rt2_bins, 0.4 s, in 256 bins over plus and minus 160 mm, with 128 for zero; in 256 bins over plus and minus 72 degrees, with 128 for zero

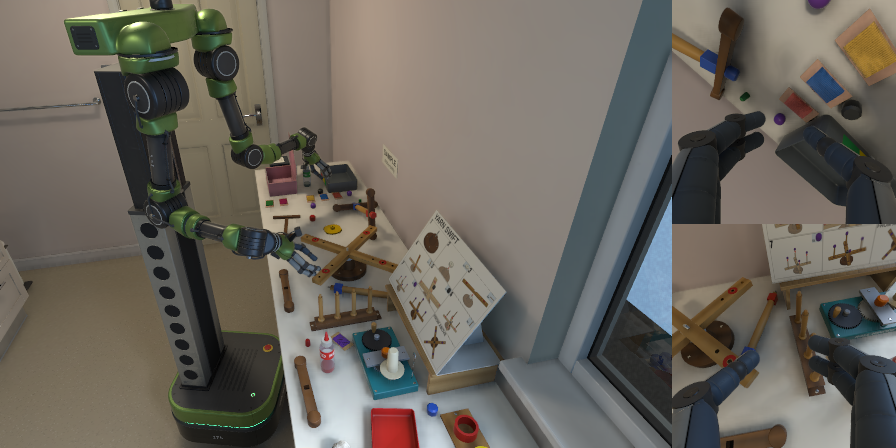R 469 -220 211, 75 16 -64, 21 -98 0, 49, tips 0 -34 146, 12 32 146, -12 32 146. L 393 620 132, 53 6 -85, -70 59 -40, 38, tips 0 28 145, 12 -27 147, -12 -27 146. Base. Camera 665 -1276 996, -10 85 -51, 99 10 -2

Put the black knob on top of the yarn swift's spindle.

0 128 128 128 128 128 128 156 128 128 128 128 128 128 128 128 128 115 156 105 128 157 101 177 128 128 128 128 128 128 128 128 128 128 128 128
